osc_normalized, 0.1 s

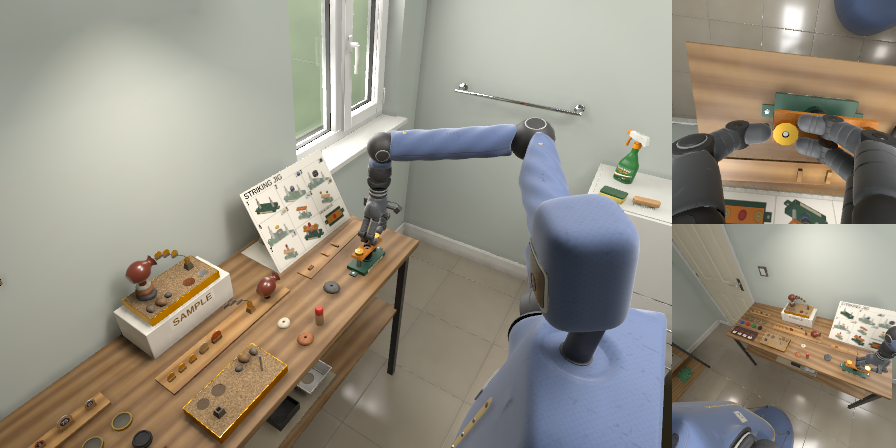R 679 -577 74, 0 1 -100, -2 100 1, 30, tips 0 -27 158, 15 25 160, -15 26 160. Base. Camera 120 515 995, 45 -68 -58, -83 -55 0

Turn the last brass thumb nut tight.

[0.000, -0.003, 0.001, 0.002, 0.001, 0.296, 0.61, 0.000, 0.000, 0.000, 0.000, 0.000, 0.000, 0.000, 0.000, 0.000, 0.000, 0.000, 0.000]
